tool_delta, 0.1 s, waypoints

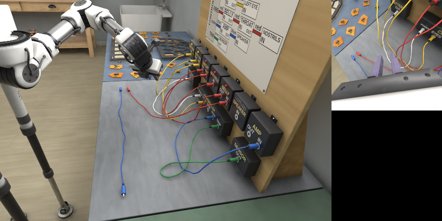R -33 411 813, 25 76 60, 93 -1 -37, 22. Base. Camera 574, 3 58 81, 100 -5 0

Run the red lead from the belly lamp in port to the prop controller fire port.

R509418549523499473500 B500500500
